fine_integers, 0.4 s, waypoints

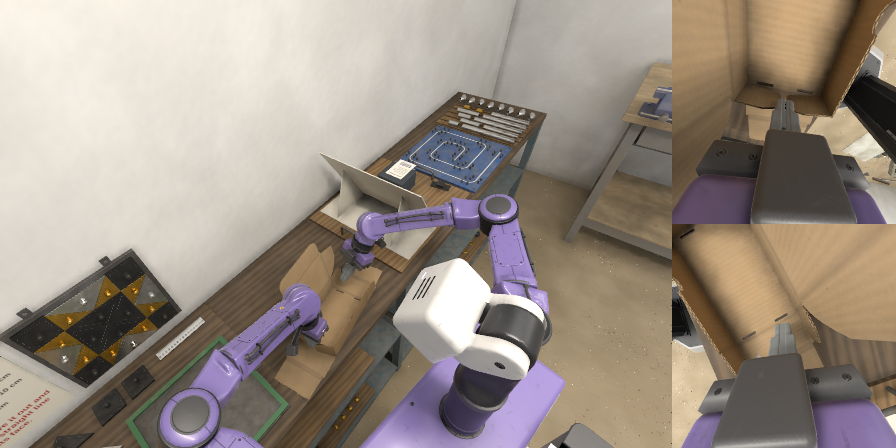R 539 -179 63, 12 47 -87, 99 -3 12, 0. L 446 34 59, 1 0 -100, -95 -31 -1, 0. Base. Camera 27 213 976, 56 -41 -72, -66 -74 -9
53932,-17881,6332,-19900,-19910,-6315,0,44608,3409,5903,-25417,18423,-105,11,0,0,0

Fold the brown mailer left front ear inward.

55328,-19392,5897,-20821,-18672,-7777,19,44886,3163,4891,-25441,18428,-58,668,-2,0,4
